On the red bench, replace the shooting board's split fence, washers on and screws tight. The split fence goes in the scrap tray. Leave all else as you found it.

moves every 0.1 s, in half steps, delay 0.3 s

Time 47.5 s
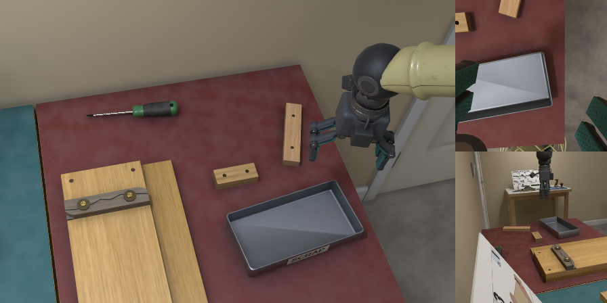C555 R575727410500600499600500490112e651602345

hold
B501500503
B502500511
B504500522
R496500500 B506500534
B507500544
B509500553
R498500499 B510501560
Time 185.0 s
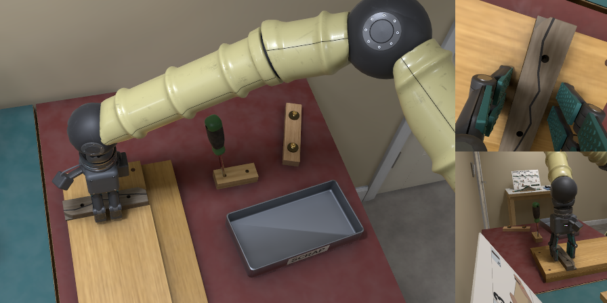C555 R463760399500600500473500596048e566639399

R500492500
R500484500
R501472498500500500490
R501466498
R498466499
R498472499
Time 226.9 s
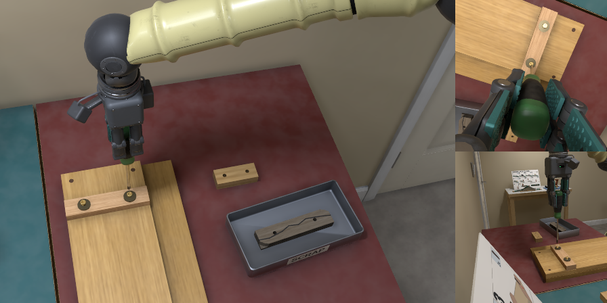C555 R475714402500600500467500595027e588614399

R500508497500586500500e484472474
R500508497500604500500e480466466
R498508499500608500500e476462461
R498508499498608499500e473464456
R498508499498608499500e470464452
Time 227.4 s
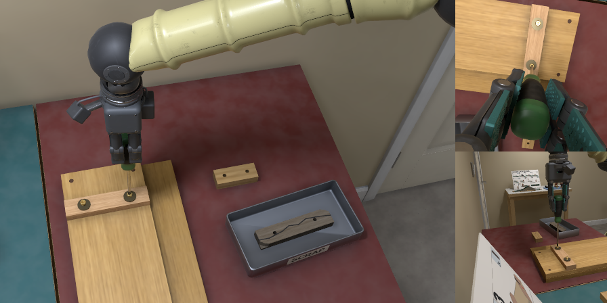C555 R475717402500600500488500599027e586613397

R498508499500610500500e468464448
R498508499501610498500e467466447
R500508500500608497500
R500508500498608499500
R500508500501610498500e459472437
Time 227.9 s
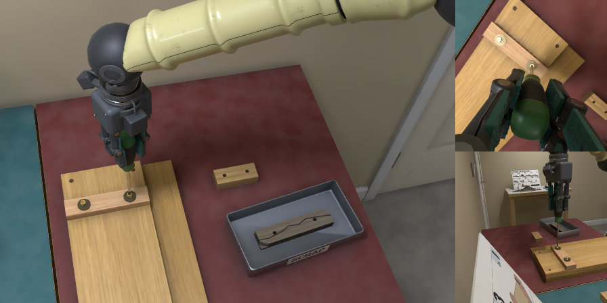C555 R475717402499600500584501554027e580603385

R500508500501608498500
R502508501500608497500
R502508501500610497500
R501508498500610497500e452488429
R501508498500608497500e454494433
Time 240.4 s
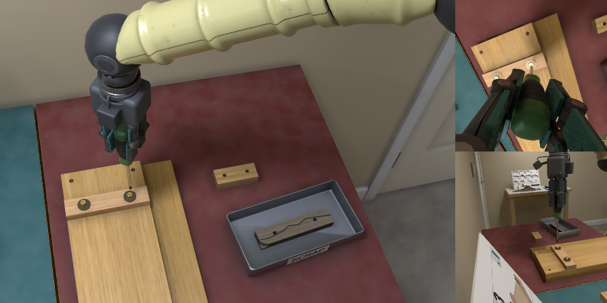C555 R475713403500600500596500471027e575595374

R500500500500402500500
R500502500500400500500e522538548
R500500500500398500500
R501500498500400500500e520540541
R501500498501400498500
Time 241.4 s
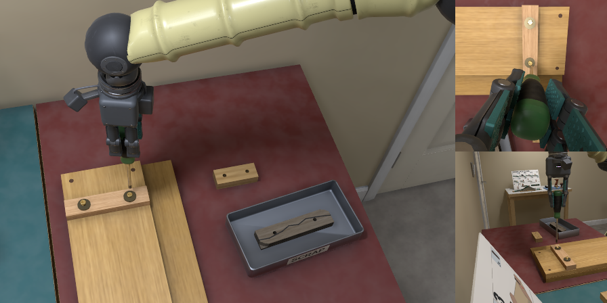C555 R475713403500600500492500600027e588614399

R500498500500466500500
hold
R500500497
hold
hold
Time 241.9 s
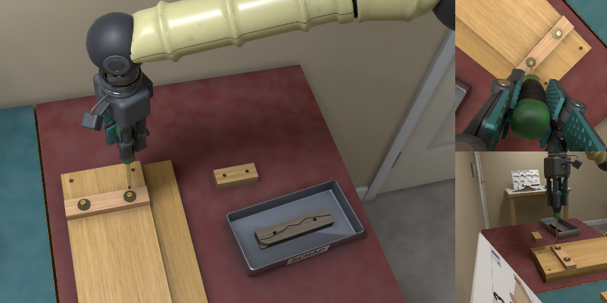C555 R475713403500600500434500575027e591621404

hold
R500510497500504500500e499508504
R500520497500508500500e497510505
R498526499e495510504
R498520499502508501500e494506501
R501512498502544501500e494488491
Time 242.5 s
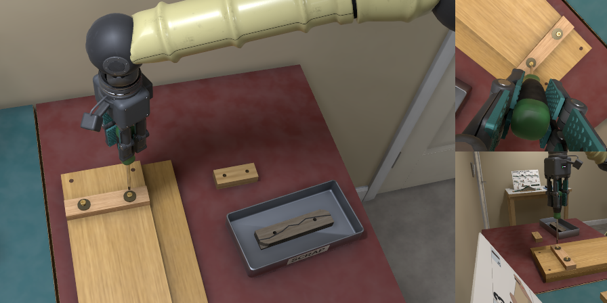C555 R475714403500600500436500576027e591622405

R501506498500584500500e490472480
R500506500500602500500
R498506499500604500500e483464468
R500506500501602498500
R500506500500602500500e478464465
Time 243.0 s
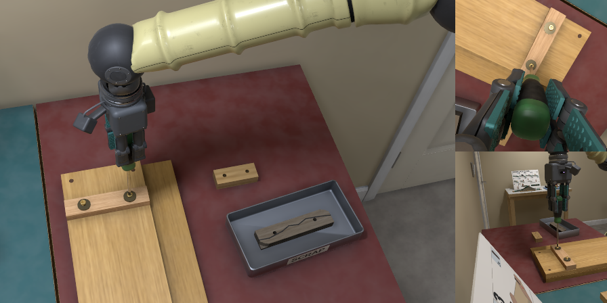C555 R475718402499600500466500594027e589620403

R500506500500604500500
R500506500501604498500e474462457
R498506499501604498500
R498506499501604498500e469464451
R500506500501604498500
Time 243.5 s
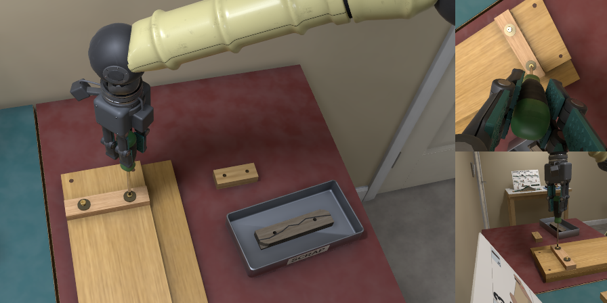C555 R475718402499600500552501585027e585610394

R500506500500604500500
R500506500501604498500e464470444
R500506500500604497500
R500506500500604497500
R502506501501604498500e458478435
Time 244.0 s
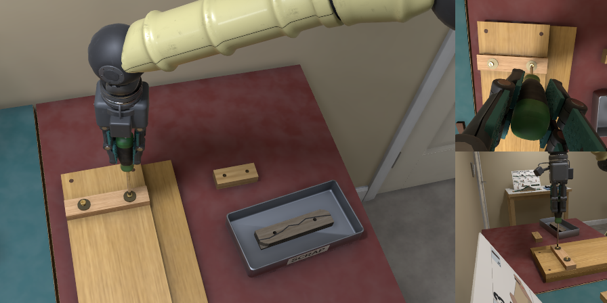C555 R475718402499600500600501493027e578600381

R501506498501602498500
R502506501500602497500
R501506498500604497500e453490432
R501504498501594498500
R501484498501544498500
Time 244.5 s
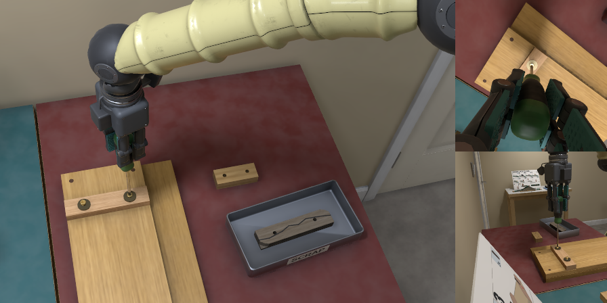C555 R475718402499600500557500418027e568593365

R501466498502486497500
R500472500501440498500e531494532
R501490498500412500500e540508561
R500500503500400500500e541514566
R500500500498400499500
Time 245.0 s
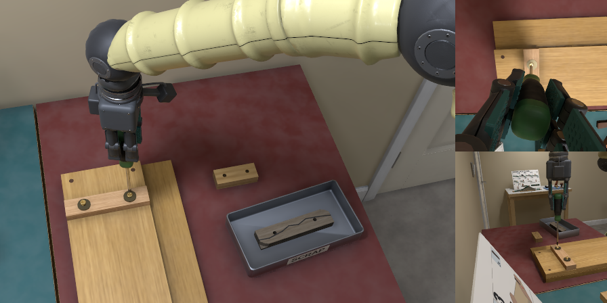C555 R475715403500600501498501400027e563590353

R500498497498402499500e535520562
R501500498500402500500
R502500501500400500500e534528559
R500500500500400500500
R500498500500400500500e530532554
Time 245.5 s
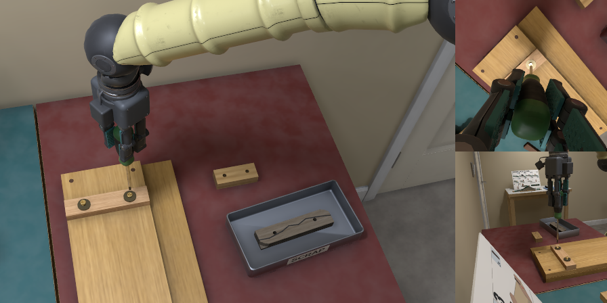C555 R475713402500600500578500437027e573593370

R498498499500400500500
R500500500500400500500e526536550
R500502500500400500500
R500500500500400500500e523538543
R500500497500400500500
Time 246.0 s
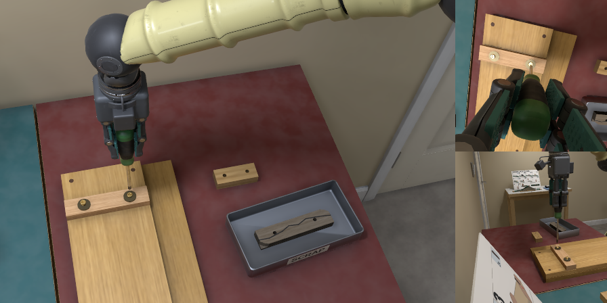C555 R475713402500600500598500519027e582601385

R500500497500400500500e518538537
R500498500501408498500
R500500500500442500500e509524521
R498500499500480500500
hold
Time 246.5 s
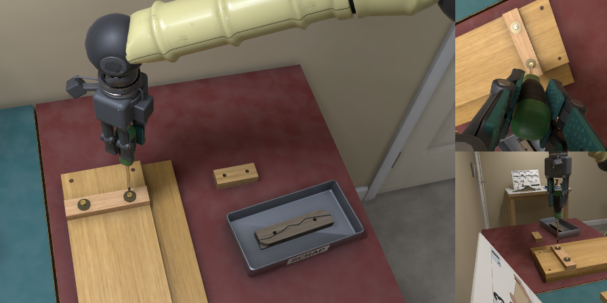C555 R475713402500600500540500592027e587611396

hold
hold
R501510498502494501500
R501522498502490501500
R501526498
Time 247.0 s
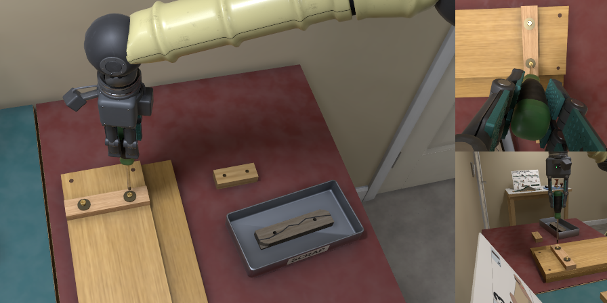C555 R475714403500600500505500600027e588615399

R500520500500504500500
R500510500499538502500e493496495
R501506498499572502500e490480483
R500506497500588500500
R498506496500590500500e478468465
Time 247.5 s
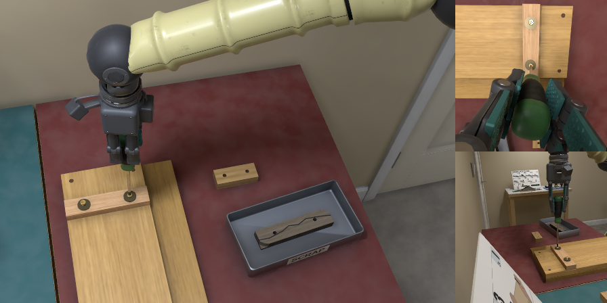C555 R475718402500600500502500600027e587616400

R497506498500590500500
R498502499500582500500e480474469
R498484499500536500500
R500466500500482500500
R502468501500440500500
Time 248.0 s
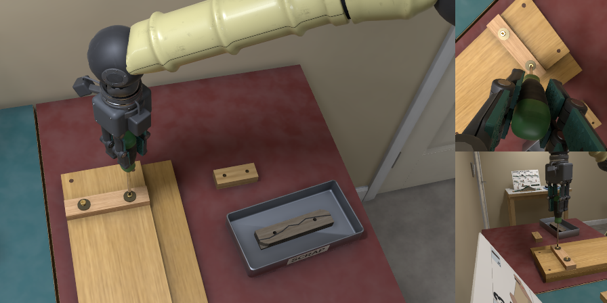C555 R475718402500600501566500575027e584608392

R500488500500414500500e520530534
R500502500500402500500e518540540
R499502502501402498500
R500498500501402498500e514538532
R500498497500402500500
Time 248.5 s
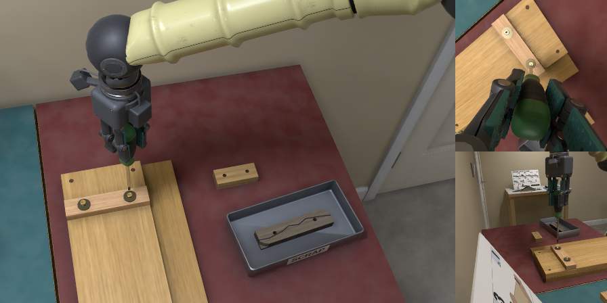C555 R475713402500600501554500584027e586609394

R500500500500402500500e513536529
R500500500500410500500
R501500498501444498500
R501500498500482500500
R498498499500496500500
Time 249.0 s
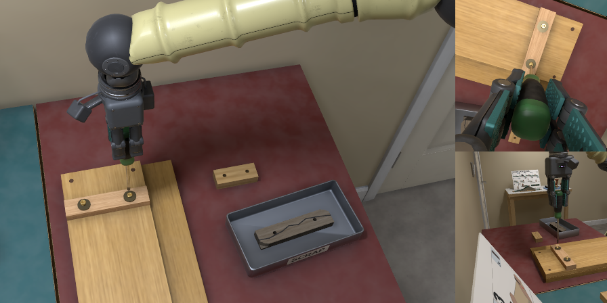C555 R475713402500600500472500596027e590619403

hold
hold
R501512498500498500500e500512507
R500524500500496500500
R499528502
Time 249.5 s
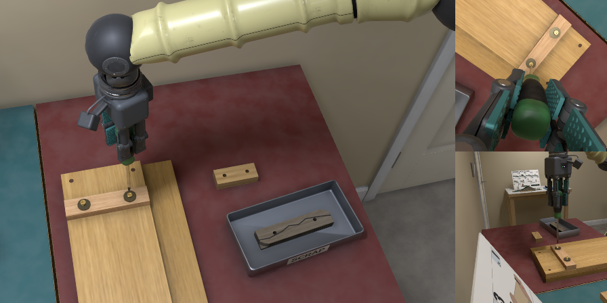C555 R475713402500600500440500580027e591621404

R500524500500506500500
R500514497500540500500
R501512498500576500500e492480484
R501512498500592500500e491476481
R500512500500598500500e487470476
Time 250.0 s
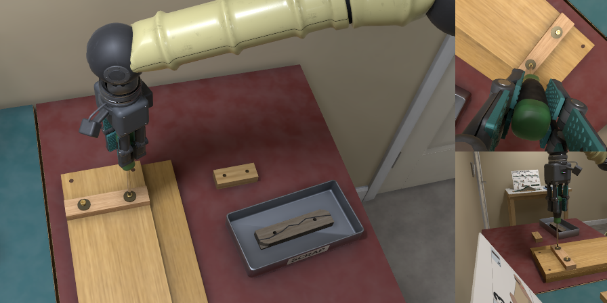C555 R475718403500600500441500580027e590624405

R500512500498598499500e484468471
R500512500498598499500e480468469
R500512497500598500500e480466466
R501512498500600500500e477466464
R500512500500600500500e476468461
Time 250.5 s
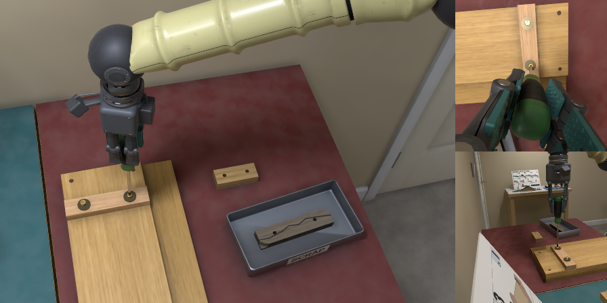C555 R475718402499600500510500600027e587616399

R499512502498602499500e473468459
R499512502498602499500e469466453
R500512500498604499500e467466450
R500512500500602500500e469470451
R502512501500596500500e468474452
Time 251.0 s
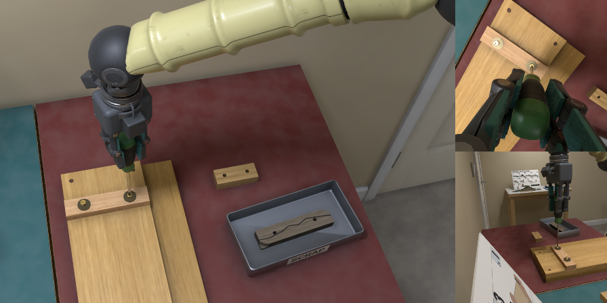C555 R475718402499600500584501555028e582606390

R500510503500564497500e476484468
R502510501500528497500
R502510501
hold
R502510501500508500500
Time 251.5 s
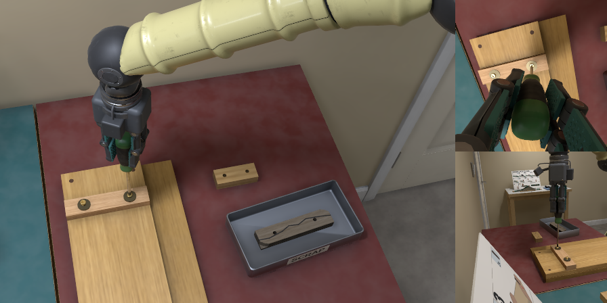C555 R475718402499600500596501472028e576599379

R500510500501496498500
R499508502500484497500
R496494502498484499500
R488480499500490500500
R464474489500488500500
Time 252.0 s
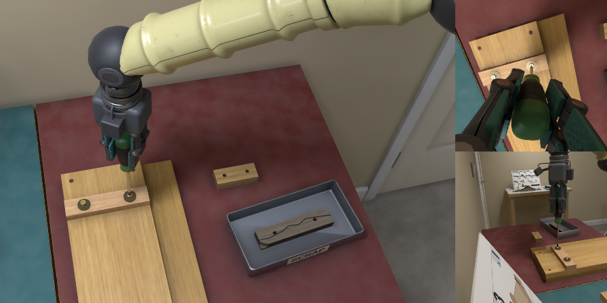C555 R475718402499600501596501471028e576598379

R438480480500480500500e465524494
R426490479501478498500e455534495
R430494482500478500500
R443492484502482501500
R456490486502478501500
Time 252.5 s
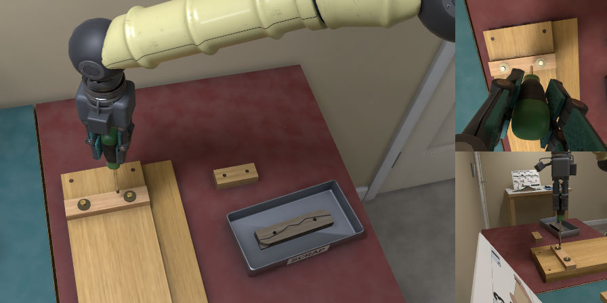C555 R469714401500600500599500484028e572602379

R475494490502444501500
R492500497500410500500e514530539
R503500502500396500500e523536551
R502500501500394500500
R501500498500390500500
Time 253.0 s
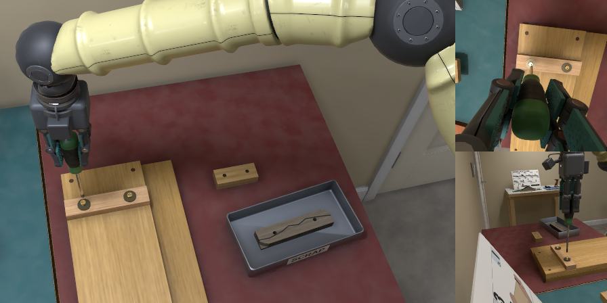C555 R453713396500600501598500517028e563609377

R498500499500392500500e515534538
R500500500501392498500
R500500503501392498500e512536531
R501500498500392500500
R501500498500394500500e510534527
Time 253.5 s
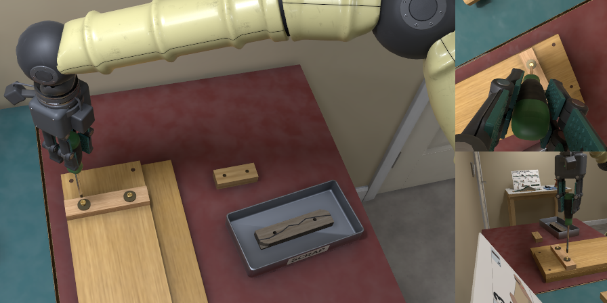C555 R453713396500600500536500593028e568618389

R500500497501396498500
R500500500501398498500e505532521
R500500500500398500500
R500500500500396500500e508530520
R501500498500396500500
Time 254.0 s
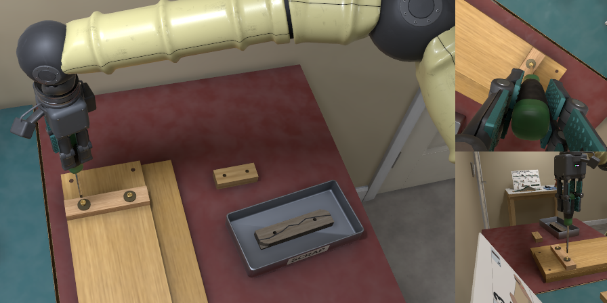C555 R453713396500600500447500585028e570627396

R500500500500396500500e506528516
R498500499500398500500
R500500500501398498500e501530513
R501500498502422501500
R501500498500462500500
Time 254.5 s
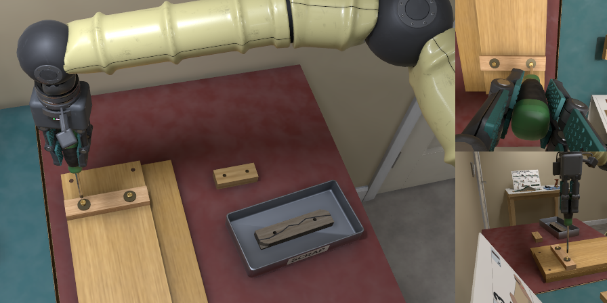C555 R453713396500600500400500492028e572635402

R501498498500490500500
R498500499
hold
hold
hold
